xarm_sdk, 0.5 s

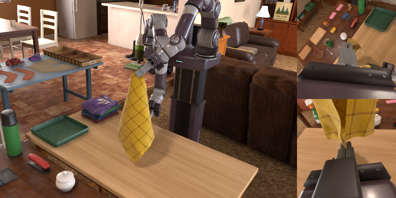R 480 87 1003, 89 23 -39, 26 -96 2, 5. L 570 103 1290, 58 -50 -64, -81 -44 -39, 2. Base. Camera 1546 858 1711, -75 -53 -40, -60 80 5
right.set_servo_cartesian([479.9, 87.4, 1002.7, 177.2, -67.0, 17.8])
right.set_gripper_position(48)
left.set_servo_cartesian([570.0, 102.9, 1289.9, -148.8, -41.5, -83.3])
left.set_gripper_position(16)
base.move(0.0, 0.0, 0.0)

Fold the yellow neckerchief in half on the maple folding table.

right.set_servo_cartesian([474.2, 59.0, 1012.8, 161.4, -64.0, 36.5])
right.set_gripper_position(0)
left.set_servo_cartesian([569.2, 109.7, 1288.5, -155.7, -48.1, -65.7])
left.set_gripper_position(0)
